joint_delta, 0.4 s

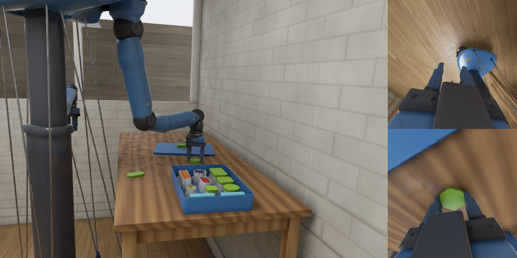R joints 18 7 89 0 -95 -31, 459 -341 14, 0 0 -100, 22 -97 0, 55. L joints 36 -5 119 0 -114 -36, 329 399 108, 0 0 -100, 0 -100 0, 42. Torso joints 788. Base. Camera -833 -949 434, 89 43 -18, 44 -90 4

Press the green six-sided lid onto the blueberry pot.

R500501547500452490490 B500500500
